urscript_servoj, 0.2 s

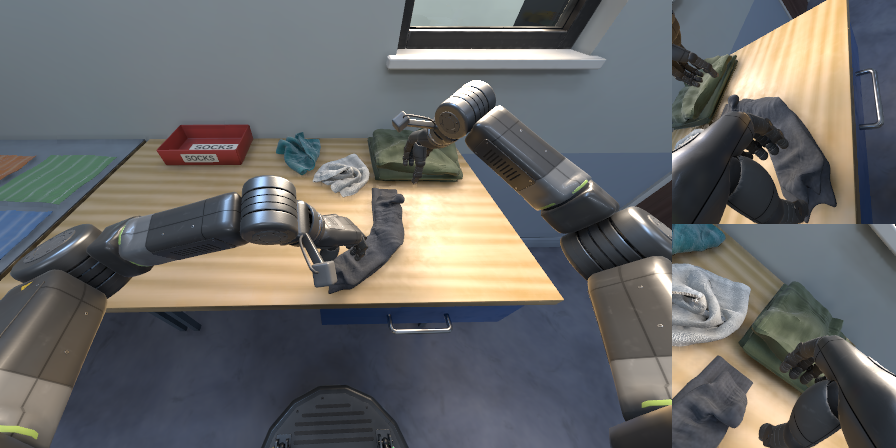R joints 87 38 -61 83 53 -81 38, 658 -226 909, 0 0 -100, 100 -1 0, 63, tips 15 8 124, 21 86 125, 4 86 125, -12 86 122, -28 88 110. L joints 82 28 -70 123 63 -76 31, 401 -25 866, 0 0 -100, -52 85 0, 62, tips 15 -8 124, 21 -85 125, 4 -86 125, -12 -86 122, -27 -88 109. Torso joints 185. Base. Head -2 39. Camera 158 -4 1265, 66 -3 -75, -4 -100 1
servoj([1.5112, 0.6618, -1.0614, 1.4530, 0.9298, -1.4113, 0.6710]) # right
rq_move(89) # right
set_thumb([0.015, 0.008, 0.124]) # right
set_index([0.021, 0.086, 0.125]) # right
set_middle([0.004, 0.086, 0.125]) # right
set_ring([-0.012, 0.086, 0.122]) # right
set_little([-0.028, 0.088, 0.110]) # right
servoj([1.4262, 0.4938, -1.2287, 2.1424, 1.1079, -1.3209, 0.5476]) # left
rq_move(89) # left
set_thumb([0.015, -0.008, 0.124]) # left
set_index([0.021, -0.085, 0.125]) # left
set_middle([0.004, -0.086, 0.125]) # left
set_ring([-0.012, -0.086, 0.122]) # left
set_little([-0.027, -0.088, 0.109]) # left
set_torso([0.185])
set_base([0.000, 0.000, 0.0000])
set_head([-0.0357, 0.6890])

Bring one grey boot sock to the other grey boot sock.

rq_move(87) # right
servoj([1.3946, 0.4919, -1.2516, 2.1318, 1.0661, -1.2965, 0.5393]) # left
rq_move(88) # left
set_index([0.021, -0.086, 0.126]) # left
set_base([0.000, 0.000, 0.0001])
set_head([-0.0333, 0.6880])
